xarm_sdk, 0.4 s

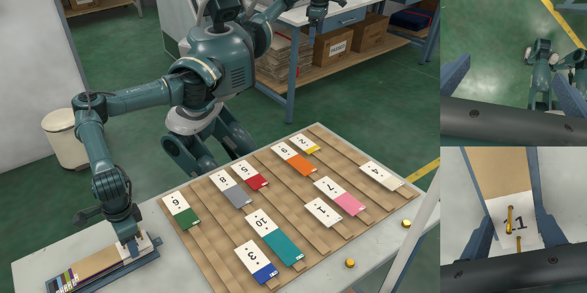R 128 -684 847, -1 -1 -100, -87 49 0, 55. L 273 359 1014, 1 1 -100, 1 -100 -1, 110. Base. Camera 609 -1002 1570, -40 66 -63, 88 48 -6
right.set_servo_cartesian([128.0, -684.3, 847.1, 179.8, -1.0, -119.3])
right.set_gripper_position(423)
left.set_servo_cartesian([273.4, 359.2, 1013.9, -179.6, -0.3, 0.5])
left.set_gripper_position(850)
base.move(0.0, 0.0, 0.0)

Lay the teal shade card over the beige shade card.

right.set_servo_cartesian([128.1, -684.3, 846.7, 179.8, -1.0, -119.0])
right.set_gripper_position(508)
